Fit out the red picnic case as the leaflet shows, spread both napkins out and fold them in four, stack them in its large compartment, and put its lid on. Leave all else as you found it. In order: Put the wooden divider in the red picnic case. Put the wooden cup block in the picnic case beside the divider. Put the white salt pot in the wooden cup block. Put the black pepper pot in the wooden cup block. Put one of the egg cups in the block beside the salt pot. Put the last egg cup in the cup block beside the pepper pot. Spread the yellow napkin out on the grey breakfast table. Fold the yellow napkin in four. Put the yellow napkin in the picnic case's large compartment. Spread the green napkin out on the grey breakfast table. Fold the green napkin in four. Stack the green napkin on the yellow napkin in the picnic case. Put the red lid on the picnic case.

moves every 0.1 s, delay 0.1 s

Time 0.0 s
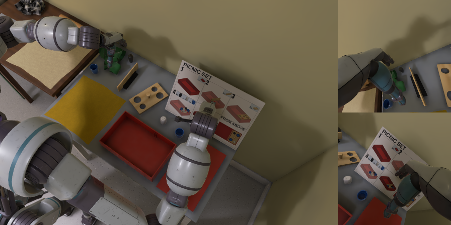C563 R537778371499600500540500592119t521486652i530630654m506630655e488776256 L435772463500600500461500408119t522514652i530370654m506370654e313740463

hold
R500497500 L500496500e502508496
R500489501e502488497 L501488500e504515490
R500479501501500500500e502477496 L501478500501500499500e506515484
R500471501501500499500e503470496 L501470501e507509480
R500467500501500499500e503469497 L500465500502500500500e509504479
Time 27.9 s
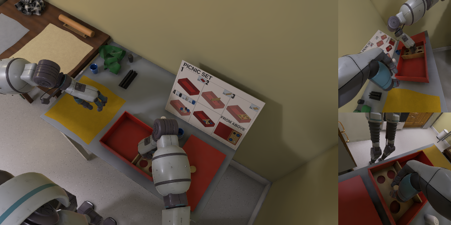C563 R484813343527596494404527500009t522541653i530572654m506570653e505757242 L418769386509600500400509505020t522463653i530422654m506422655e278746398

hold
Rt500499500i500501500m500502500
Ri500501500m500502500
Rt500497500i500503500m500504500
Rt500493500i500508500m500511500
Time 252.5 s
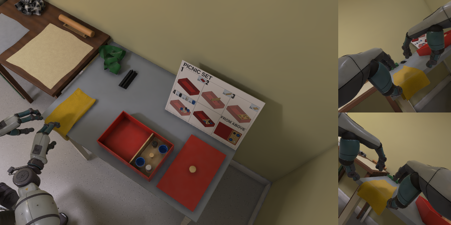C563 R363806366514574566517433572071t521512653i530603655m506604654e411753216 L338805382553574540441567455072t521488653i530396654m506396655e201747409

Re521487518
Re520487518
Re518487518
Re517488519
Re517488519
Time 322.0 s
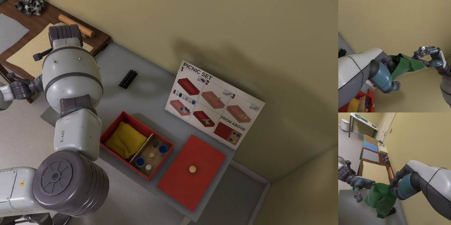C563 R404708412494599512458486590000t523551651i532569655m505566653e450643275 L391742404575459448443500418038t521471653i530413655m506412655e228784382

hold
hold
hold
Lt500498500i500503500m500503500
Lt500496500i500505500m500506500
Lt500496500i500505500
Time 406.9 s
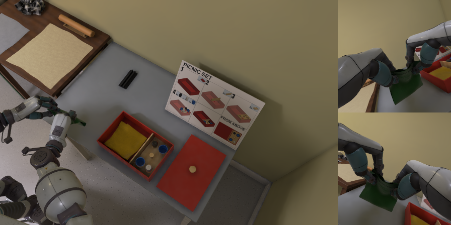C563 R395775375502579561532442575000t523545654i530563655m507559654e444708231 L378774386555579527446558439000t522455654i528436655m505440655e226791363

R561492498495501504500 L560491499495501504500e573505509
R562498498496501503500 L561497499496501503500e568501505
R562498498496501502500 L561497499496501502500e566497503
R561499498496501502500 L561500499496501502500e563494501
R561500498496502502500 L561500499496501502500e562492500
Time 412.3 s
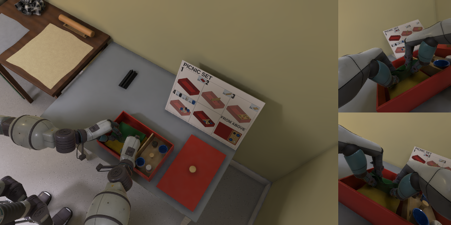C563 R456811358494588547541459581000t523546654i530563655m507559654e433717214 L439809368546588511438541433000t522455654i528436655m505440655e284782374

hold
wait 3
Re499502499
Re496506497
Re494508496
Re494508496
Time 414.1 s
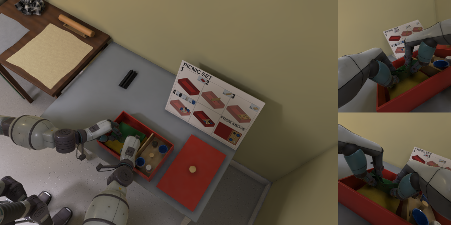C563 R456811358494588547541459581000t523546654i530563655m507559654e428724211 L439809368546588511438541433000t522455654i528436655m505440655e284783374

Re496506498
Re495507497
hold
R501498501500500499500e494508498
Re492510497
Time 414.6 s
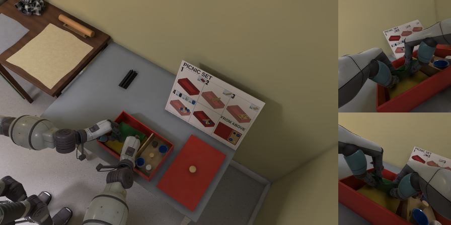C563 R456810358494588547541459581000t523546654i530563655m507559654e426727210 L439809369546588511438541433000t522455654i528436655m505440655e285783374

Re491512497
Re491511497
Re489514497
Re487517497
Re488516497
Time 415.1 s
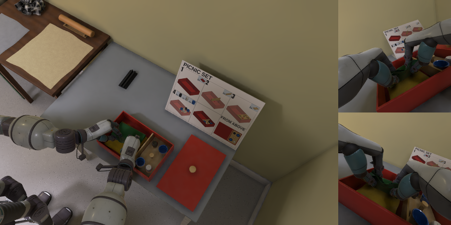C563 R456811358494588547541459581000t523546654i530563655m507559654e421734208 L439809368546588511438541433000t522455654i528436655m505440655e284782374

hold
R500499500
hold
hold
hold
Rt502528488i499479491m500493496 Lt503469487i501520491m502508495
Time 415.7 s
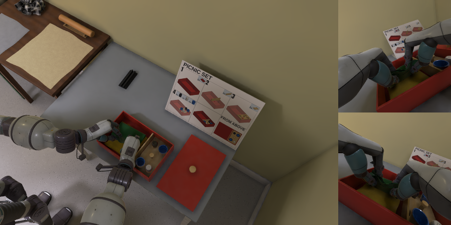C563 R456811358494588547541459581000t523546654i530563655m507559654e419736208 L439809368546588511438541433000t522455654i528436655m505440655e285783374

Rt501516494i499491496m499502499 Lt502482493i501508496m501498498
Rt499499498i500508499m499516501 Lt500500498i502493499m501489499
Rt499490500i501516500m499515500 Lt500510499i503486499m500482500
Rt500488500i501518500m500515500 Lt499513500i502485499m500482500
Rt500489501i501513500m500510500 Li501488500m500488501
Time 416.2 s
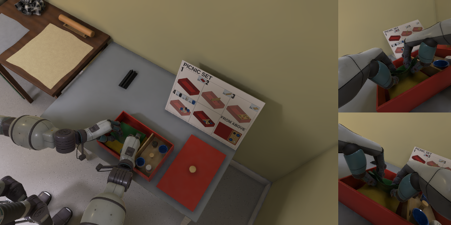C563 R456811358494588547541459581016t521539653i529577655m506574654e419736208 L439809368546588511438541433017t522461653i530423654m506423654e285783374

Rt500496501i500504500 Lt500504500i500496500m500496500
Ri500499500m500503501
Rt500501500i500498500
hold
R500499500 L500499500i500501501
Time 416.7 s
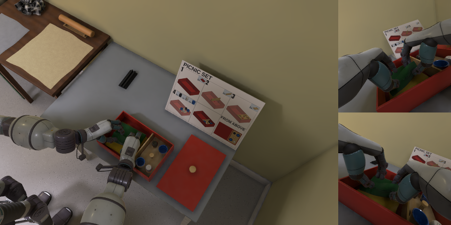C563 R456811358494588547541459581025t521535653i530580655m506580654e419736208 L439809368546588511438541433025t521465653i530419654m506419654e285783374

hold
hold
hold
R500500500
hold
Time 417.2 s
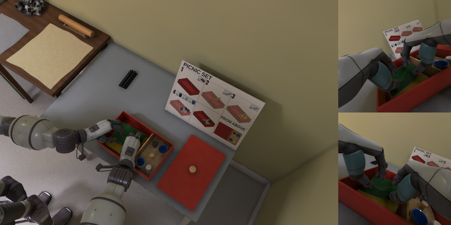C563 R456810358494588547541459581024t521536653i530580655m506580655e419736208 L439809368546588511438541433025t521465653i530420655m506419654e285783374

R498496498 L498496498
R494488492 L494488492e498499501
R490480485 L490480485e496500500
R487474480 L487474480e496501498
R488473478 L484472480e496503497
R494468479 L483467486e495502501
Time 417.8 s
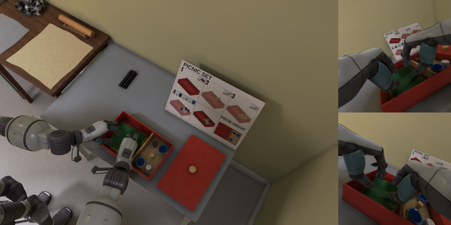C563 R452802351495588547541459581024t521536653i530580655m506580655e415731199 L434801362546588510438541433025t521465653i530420655m506419654e283783374

R501466481 L482465493e495500505
R505468485 L483468500e495498507
R506475490 L487475502e496498507
R504486495 L493486502e499498505
hold
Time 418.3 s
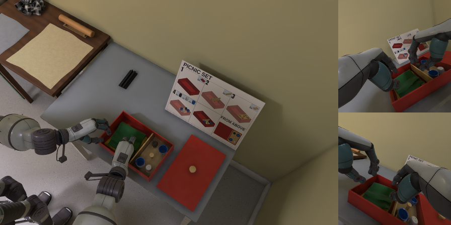C563 R453787343495588547541459581024t521536653i530580655m506580655e417716192 L427786360546588511438541433025t521465653i530420655m506419654e281783376

R501501500
hold
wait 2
L500500501
hold
hold
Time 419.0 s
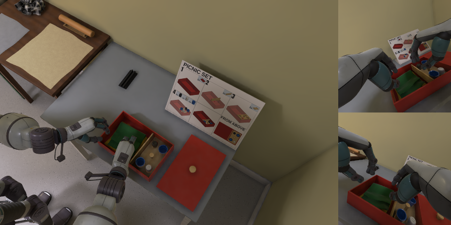C563 R453787343494588547541459581024t521536653i530580655m506580655e417716192 L426786360546588511438541433025t521465653i530420655m506419654e281783377

L500500501
hold
hold
R511501498498502501500t500499500i500501500m500501500 L502501501501503501500t500502501i500498500m500499501
R524503496495505501500t500495500i500505500m500505500 L504501502503507503500t500505501i500494500m500495501
R539505494493508501500t500492500i500508500m500508500 L506501505506511506500t500508500i500491499m500492500
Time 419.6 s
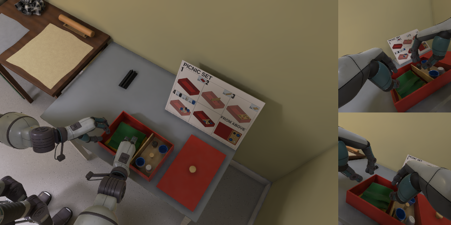C563 R457788342495589545544462581027t521534653i530582655m506582655e418716193 L427786361545589510434541437028t521466653i530418655m506418655e281782379

R547507493491510501500t500490500i500510500m500510500 L508501506507513507500t500510500i500489500m500489500
R553507491490511501500t500493500 L509502507507515508500t500511500i500489500m500489500
R554507491489512502500 L509502506507516508500t500512500i500489500m500489500
R554507491489512501500i500501500m500501500 L509501507507516508500t500512500i500489500m500489500e512475532
R554507491490512501500 L509501506507515508500t500512500i500489500m500489500e513473531
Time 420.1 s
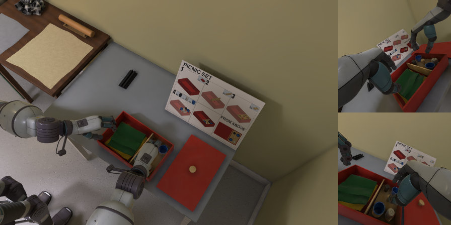C563 R482792338499595530559477577046t521525653i530591655m506591655e423719200 L431787364535593512416537461061t521483653i530401655m506401655e286772393

R554508491490512501500 L509501507507515508500t500512500i500489500m500489500
R554507491490512501500 L509501506507516508500t500512500i500489500m500489500
R553508491489511501500 L508502505507516508500t500512500i500489500m500489500
R552507491489511501500 L508502505507515508500t500510500i500490500m500490500
R552507492490511500500 L508503504507515508500
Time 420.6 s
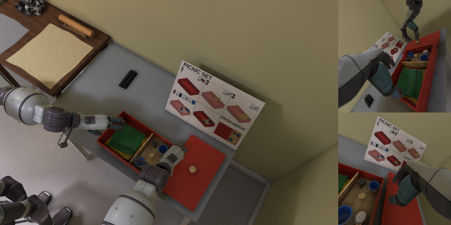C563 R509796333500599513574492567047t521525653i530591655m506591655e431720213 L435788367526595517405528489097t521501654i530384655m506384655e292759405

R551507492490511500500 L509504505507515508500
R543507493492509500500 L514507506507515508500
R532505495494507500500 L519510509507515509500
R517504497496504500500 L525516511507515509500
R507501499 L530522512506515508500
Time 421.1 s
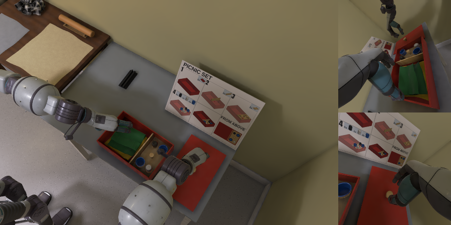C563 R528799330499600501582501557047t521525653i530591655m506591655e435727226 L442792371517596524402513517103t521504653i530381655m506381655e304744411

L530528512506514507500
L527529510506513506500e530481490
L517529506504508504500e520491490
L508526503
L500519500
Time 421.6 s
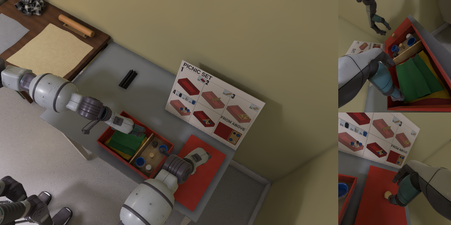C563 R528799329499600500583500556047t521525653i530591655m506591655e435727226 L453806375512595529406501534103t521504653i530381655m506381655e316738407

hold
L500499500500501499500
hold
hold
hold
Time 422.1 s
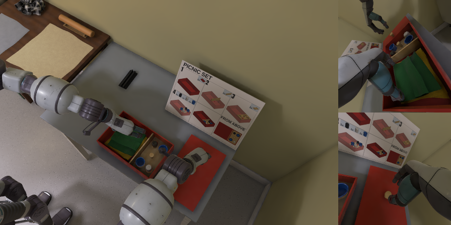C563 R528799329500600500583500557047t521525653i530591655m506591655e435727226 L453808375513595528406502535103t521504653i530381655m506381655e315739406

hold
L499509498
L499518495500501499500
L497522493
L497516492499501500500
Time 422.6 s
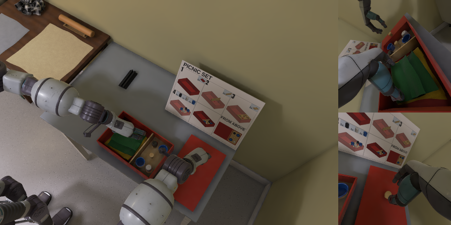C563 R528799329500600500582500557047t521525653i530591655m506591655e435727226 L452813374514595528407503536103t521504653i530381655m506381655e315742404

L494508490497500502500
L492504487495500503500
L490501485493500503500
L490499484492500503500t500498500i500501500
L489498483491501503500t500494501i500504501m500502500
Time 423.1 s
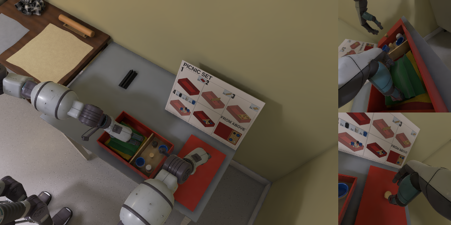C563 R528799329500600500582500557047t521525653i530591655m506591655e435727226 L448816367510598520407502536102t521503653i530381655m506381655e313744404

L489498482491501503500t500493501i500505501e496500504
L488498482491501504500m500503500e496500503
L488497483491501504500t500499500i500501500m500501500e496502502
L490494485492501503500t500501500e496502502
L493490490494500502500t500503499i500498499
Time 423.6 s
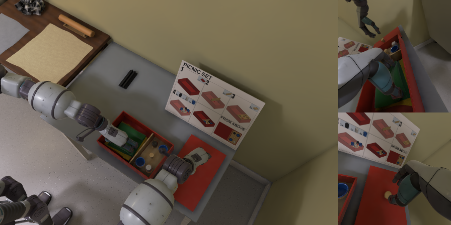C563 R528799329500600500582500557047t521525653i530591655m506591655e435727226 L443814357505600505407503537093t521498654i530385656m506383655e311745405

L497481496
L498474500499500501500t500503499
L499465504t500504500i500497500m500498500
L498459507500500502500i500497500
L498461508
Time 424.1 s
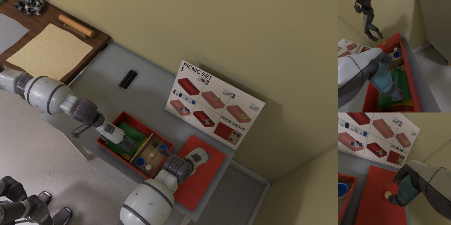C563 R528799329500600500582500557047t521525653i530591655m506591655e435727226 L441800358504600502407502537101t521503654i530381655m506382655e310740410

L498469505e503482511
L499483502
hold
L500500500
hold
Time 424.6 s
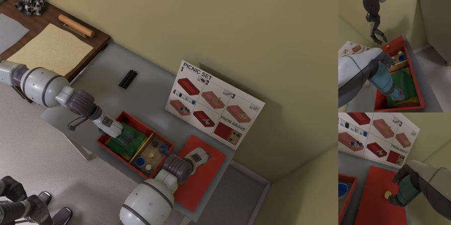C563 R528799329500600500582500557047t521525653i530591655m506591655e435727226 L441792359503600502407502537102t521503654i530381655m506381655e311735413

hold
hold
L505505505501504500500i500501500m500501500
L510511509501507499500t500497500i500504500m500505500
L514516514502509499500t500493500i500508500m500508500
L514518515501510499500t500490500i500510500m500510500
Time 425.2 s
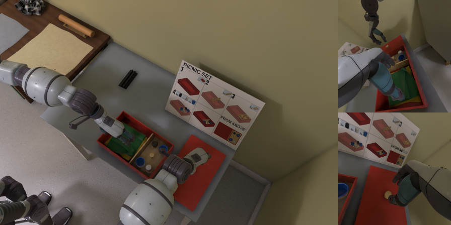C563 R528798329500600500583500557047t521525653i530591655m506591655e435727226 L443794361503600503409502542098t521502654i530384655m506384655e313735411

L515518516501511499500t500491500i500511500m500511500
L514519514501510499500t500491500i500509500m500505500
L511520511501507499500t500492500i500504500m500505500
L507520509t500499500i500503500
L504520506501501499500t500499500
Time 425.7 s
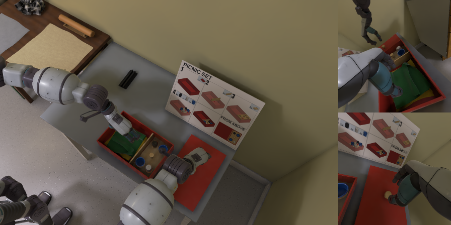C563 R528799330500600500583500557047t521525653i530591655m506591655e435727226 L450804368505600504417502556072t521488654i530397655m506396655e318736406

L503519505t500503500i500500499
L502512502t500496499i500503499m500502499
L501505501500500500500t500501500i501500500m500501500
Lt500498500i500500501
Lt500499500
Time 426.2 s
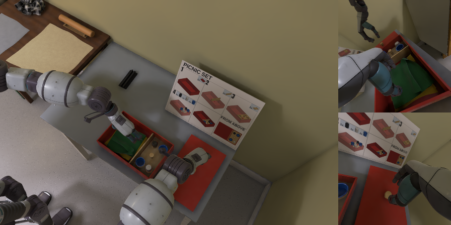C563 R528798330500600500582500557047t521525653i530591655m506591655e435727226 L451810370506600505418502557069t521488654i530399654m506398654e318739404

hold
L499504499
L499511498500499500500
L497515495499498500500
L497514494498499501500
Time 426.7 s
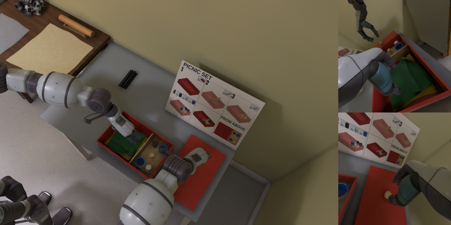C563 R528799329500600500582500557047t521525653i530591655m506591655e435727226 L450813369505600504417502555068t521486653i530398655m506398655e318741403

L495509492498499501500e497504499
L493504489497499501500e496502502
L490501485497499501500
L489499485497499501500
L489499484496498502500
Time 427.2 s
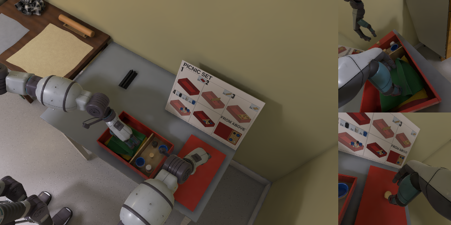C563 R528799330500600500582500557047t521525653i530591655m506591655e435727226 L447816363504600500416503554068t521486653i530398655m506398655e316743403

L489500485496497503500
L490500485496497503500
L491499485496498503500
L491499485495498503500
L491498486495498503500
